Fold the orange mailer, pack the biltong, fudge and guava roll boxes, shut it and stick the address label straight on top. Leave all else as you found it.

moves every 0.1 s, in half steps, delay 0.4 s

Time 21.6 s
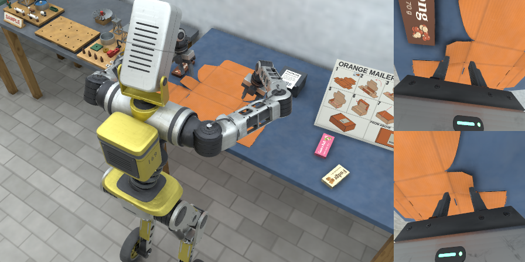C549 R556805562481597513581523446046e568731486 L486805610519597487581477445046e423756568

R484486511503500505500 L516486489499500496500
R484468509506500509500 L516468489494500491500
R479456512510500514500 L519456487490500486500
R472454519513498519500 L528452483487500481500
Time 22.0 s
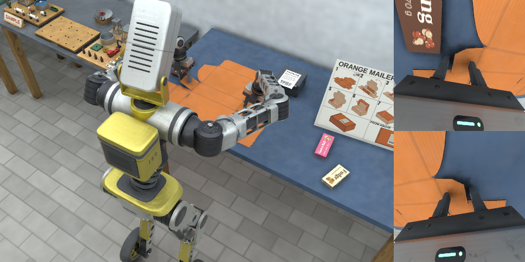C549 R557816561483598512581521445046e567737487 L484816611517598488581479445046e423759567

R465454524515500519500e507490497 L535454476487500481500
R460460527513500519500 L540460473487500481500
R460472529509500516500 L542474471489500484500
R458486529508500514500 L542488471490500486500
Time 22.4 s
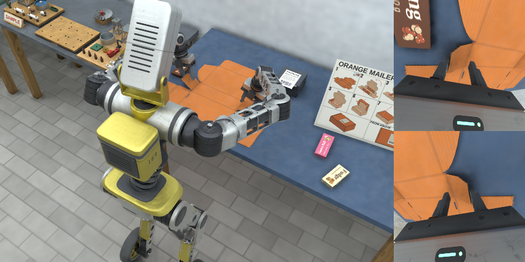C549 R553808564475595517579530446046e568736486 L488808608525595483579470447046e423758567

R458500529508500512500 L542500471494500491500
R460512527507500507500 L540510473495500493500
R463524525503500505500 L537524475497500495500
R470532521 L530534479498500498500
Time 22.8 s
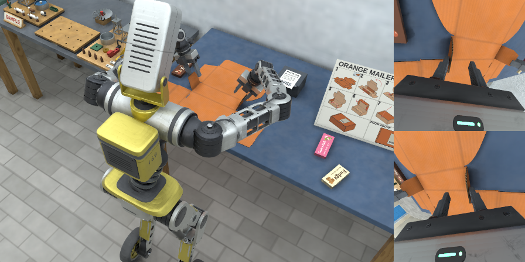C549 R545801570463590525574544450046e568735486 L497801602537589475574455450046e424758567

R477538514 L521538484
R486538510 L514536490
R490532508 L509532494
R493526507e488506510 L509528496
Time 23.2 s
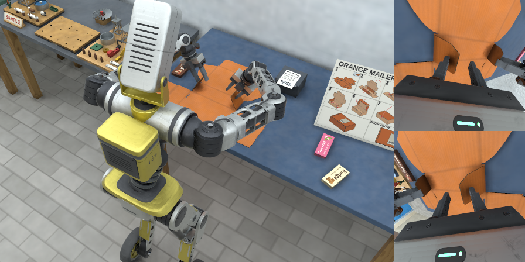C549 R536804576458587528572550451046e564739490 L505804597541587472572450452046e428761565

R495522503e490504508 L507524495
R498518502 L502518498
hold
R498504502498500498500 L502502498500500502500
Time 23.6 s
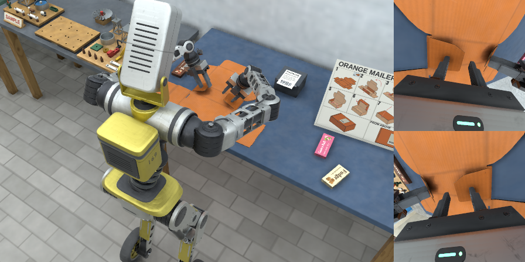C549 R533811578458587528572550452046e560744493 L509811594541587472572450451046e431763563

R495474503494500491500 L505474497504500509500
R495440503487500483500 L505438497511500518500
R505418497481500472500 L493418505521500529500e510452522
R516422483475500463500 L476422510525500537500e510444522
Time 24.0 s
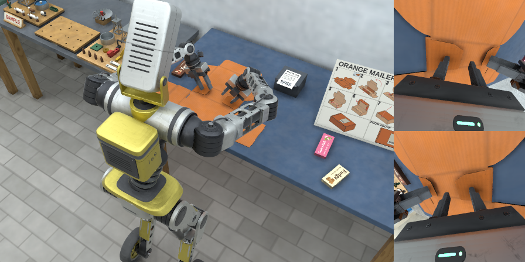C549 R533813578459587528572550451046e559744494 L509813594541587473572450451046e432764562

R517440452478500467500 L449440498521500530500
R511460423487500481500 L427460480513500519500
R498480404494500491500e552456443 L412482461506500511500
R485492397495500495500e549462436 L410494448
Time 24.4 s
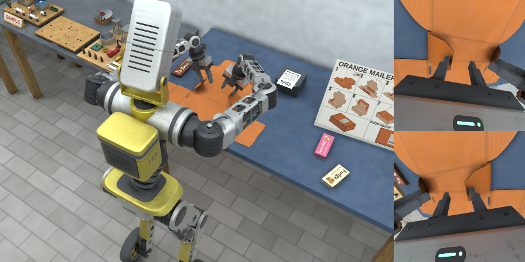C549 R533801578474595518579531447046e558734498 L508801594526595483579469447046e433758565

R479498396496500497500e542472439 L409500442499500504500
R479500396496500497500 L410500440501500504500e400502499
R478500394 L412500440e401492497
R478500394496498497500 L410500440499502504500e407496488
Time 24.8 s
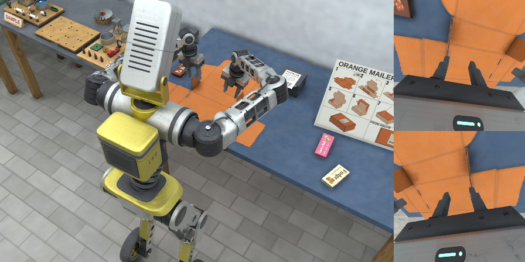C549 R534793560488599509582515445046e563722492 L493793589513599492582485445046e423756568

R477498396 L410500440499502504500
R477498396496500497500 L410500440499500504500
R477500396 L412500440499500504500
R480500402496500497500 L417500445499500504500
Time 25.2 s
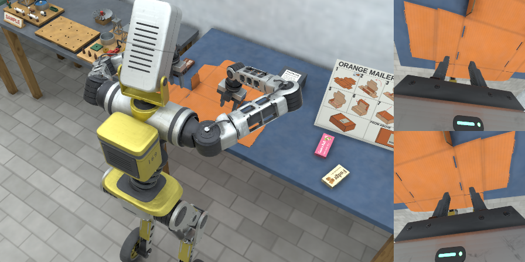C549 R529793538490599507582512444046e572716478 L473793576511599494582488445046e401758568

R489500441e510494467 L448500465500500502500
R496500481 L482500486
hold
hold
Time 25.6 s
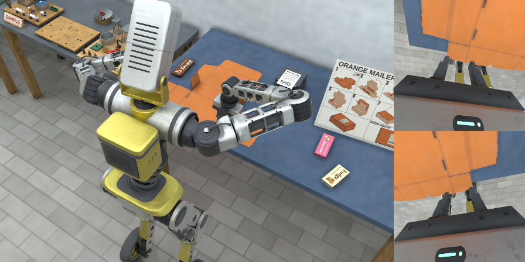C549 R525793515493600506582509444046e577715465 L454793564508600495583491444046e382756563

R505544505 L503542507
R512586511 L505586515
R514604513 L507604518
R512596512e494544529 L507596516
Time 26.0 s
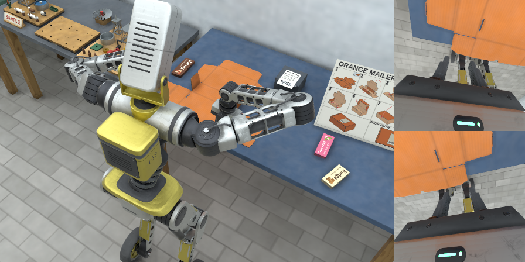C549 R524793510493600505583508444046e578714461 L449793561507600495583491444046e375754560

R505568507 L505568507
R501538504 L504538503
R498520502 L504522499
R496514501 L505516497
